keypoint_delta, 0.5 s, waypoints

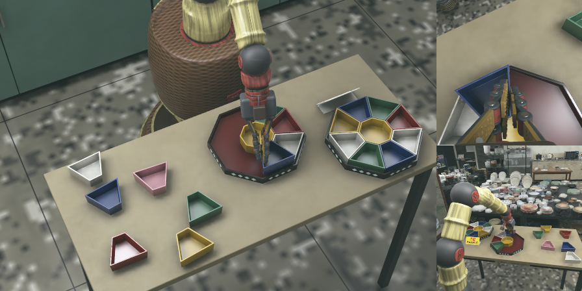R 107 1580 1205, 9 92 -39, -100 6 -7, 3. Camera 2439, -1 79 62, 100 1 0

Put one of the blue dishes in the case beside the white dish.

R501512500493500501502500501
